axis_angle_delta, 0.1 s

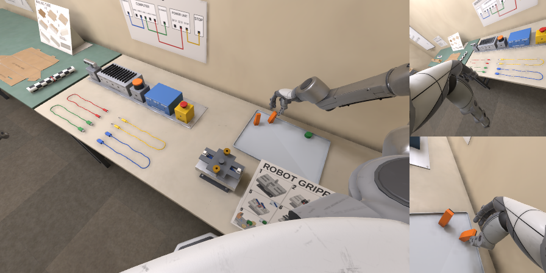R 612 -555 100, 0 1 -100, 100 -3 0, 36, tips 14 25 134, 26 76 136, 7 77 135, -11 44 71. L 473 398 373, 0 0 -100, -100 0 0, 104, tips 9 10 133, 25 -112 135, 6 -113 135, -11 -113 131. Base. Camera 124 -23 733, 56 -18 -81, -30 -95 0

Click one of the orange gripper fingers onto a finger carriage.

right position: 0.1 0.0 -0.5; rotation: -0.82 -0.57 -0.03 0.5; gripper: 3.6; thumb: 0.0 0.0 0.0; index: 0.0 -0.1 0.0; middle: 0.0 0.0 0.0; ring: 0.0 0.0 -0.1
left position: 0.0 0.0 0.0; rotation: -0.91 0.40 0.01 0.1
base: 0.0 0.0 0.0
